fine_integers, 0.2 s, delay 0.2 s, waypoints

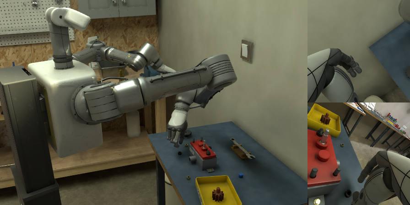R 456 -128 44, -6 -4 -100, -86 -50 7, 11, tips 17 31 122, 18 70 124, 7 47 80, -11 44 71. L 603 128 182, 0 0 -100, -95 31 0, 69, tips 12 -8 134, 25 -93 136, 7 -93 135, -11 -43 71. Base. Camera -232 -1016 692, 50 78 -37, 83 -55 -4
45577,-12767,4438,26653,-15357,-531,1126,1653,3133,12205,1800,7044,12374,700,4715,7977,-1072,4353,7088,60321,12817,18187,18481,-25373,-6,6857,1164,-834,13417,2543,-9324,13560,687,-9298,13549,-1086,-4345,7099,0,0,0

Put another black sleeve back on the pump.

45577,-12767,4238,26657,-15461,-559,1147,1590,3159,12200,1828,6973,12362,624,4674,7945,-1074,4352,7098,60302,12803,18180,18422,-25415,-4,6886,1132,-850,13416,2640,-9309,13539,684,-9316,13551,-1085,-4326,7060,-3,-1,-2
